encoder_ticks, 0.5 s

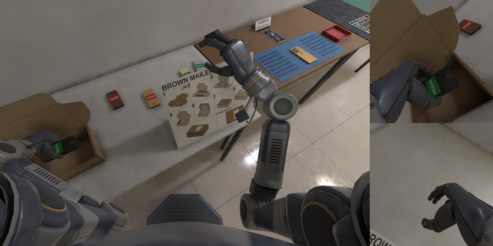R joints 4 10 2 117 80 -49 -55, 498 -62 391, 67 66 -34, 24 24 94, 47, tips 15 16 125, 24 77 125, 6 77 125, -10 40 66, -22 39 60. L joints 56 6 3 115 18 -87 -26, 324 474 121, 1 0 -100, -88 -48 -1, 52, tips 16 -13 124, 21 -80 125, 4 -80 125, -13 -80 122, -27 -75 110. Torso joints 618. Base. Head 0 59. Camera 100 1 683, 51 0 -86, 0 -100 0
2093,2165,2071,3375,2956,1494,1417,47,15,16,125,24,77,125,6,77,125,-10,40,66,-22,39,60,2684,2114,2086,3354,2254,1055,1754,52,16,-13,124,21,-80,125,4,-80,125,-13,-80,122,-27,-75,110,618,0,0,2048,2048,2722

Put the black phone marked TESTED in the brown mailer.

2093,2165,2071,3375,2956,1494,1417,47,15,15,125,24,77,125,5,77,125,-10,40,67,-21,39,60,2690,2133,2094,3340,2236,1046,1764,37,17,-43,117,21,-64,123,4,-71,123,-12,-76,121,-27,-76,110,618,0,0,2048,2048,2721
